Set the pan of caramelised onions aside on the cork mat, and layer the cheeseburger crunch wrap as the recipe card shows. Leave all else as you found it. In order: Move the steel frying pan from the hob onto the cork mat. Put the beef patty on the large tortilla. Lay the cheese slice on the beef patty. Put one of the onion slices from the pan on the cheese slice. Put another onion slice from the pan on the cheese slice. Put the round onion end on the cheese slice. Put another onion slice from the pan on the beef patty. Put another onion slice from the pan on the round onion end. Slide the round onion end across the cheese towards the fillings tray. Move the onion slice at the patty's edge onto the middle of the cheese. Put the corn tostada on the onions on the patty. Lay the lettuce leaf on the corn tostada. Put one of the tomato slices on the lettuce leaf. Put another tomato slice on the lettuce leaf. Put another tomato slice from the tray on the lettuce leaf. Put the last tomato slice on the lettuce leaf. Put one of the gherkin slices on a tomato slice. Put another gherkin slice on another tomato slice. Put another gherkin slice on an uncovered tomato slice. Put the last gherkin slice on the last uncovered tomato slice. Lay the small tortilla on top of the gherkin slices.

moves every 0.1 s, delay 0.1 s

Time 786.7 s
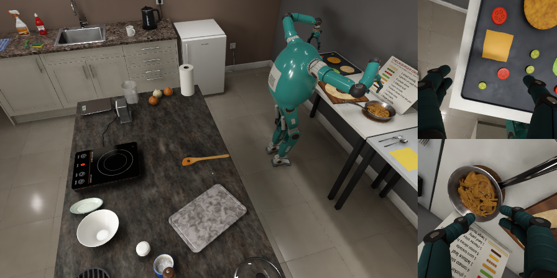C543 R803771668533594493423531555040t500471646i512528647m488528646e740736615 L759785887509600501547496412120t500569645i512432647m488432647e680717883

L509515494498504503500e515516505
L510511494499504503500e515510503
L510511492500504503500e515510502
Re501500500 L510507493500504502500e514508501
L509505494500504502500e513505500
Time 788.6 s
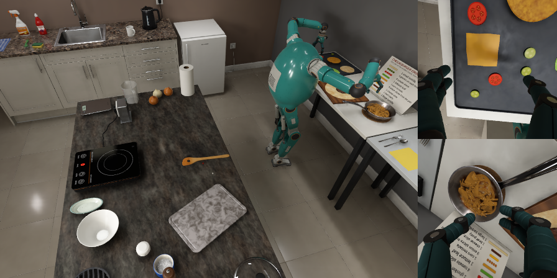C543 R803772668533594493422531555040t500471646i512528647m488528646e740736615 L769793880500600500535500406120t500569645i512432647m488432647e694726884

L501502500t500497501i500502500m500502500
L502505500501500500500t500488501i500511500m500511500e502500500
L503507500t500488500i500511500m500512500e503501500
L503507499t500490500i500511500m500511500e504503500
L504507500501500500500t500495500i500511500m500512500e504504500
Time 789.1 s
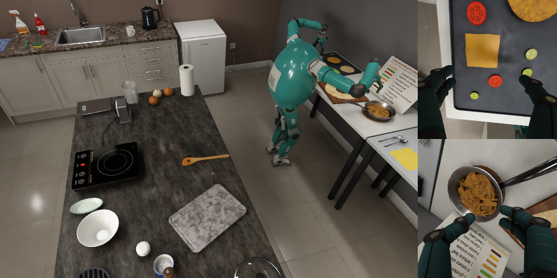C543 R803772668533594493422531555040t500471646i512528647m488528646e740736615 L769795880500600501535501406099t500558646i512442647m488442647e695727884

L504510500t500496500i500511500m500512500e507504499
L505512499t500495500i500511498m500512497e508505499
L505511500501500500500t500493500i500511493m500512491e505507500
L504516499501500501500t500492500i500512488m500513485e508510500
L506512499501499501500t500491497i500512486m500511487
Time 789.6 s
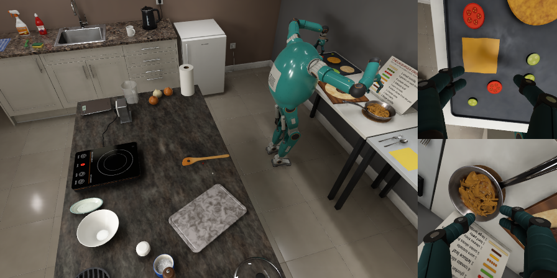C543 R803772668533594493422531555040t500471646i512528647m488528646e740736615 L772802879499600502535502406073t500550646i512460643m488462641e699731884

L506510500502499500500t500491493i500509490m500503493
L505514499t500491490i500503495m500503497
L505513499501500500500t500489486i500502498m500502499
L505513499501500500500t500489493i500503499m500501499
L505512500t500491501i500508498m500506498
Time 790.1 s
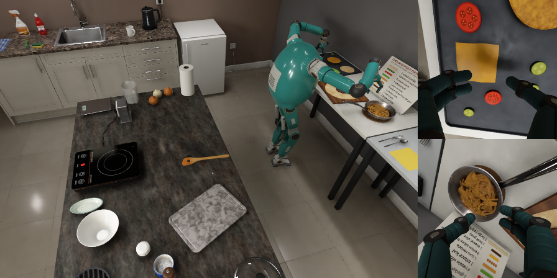C543 R803772668533594493422531555040t500471646i512528647m488528646e740736615 L775808879498600504535505407047t500534633i512470630m488470631e703735883

L505511500501500501500t500504503i500501500m500501500
L503509500t500502497i500498501
L503508499501500500500t500501494
L502508500t500498497i500499500m500500501
L501508500t500494498i500506498m500506498
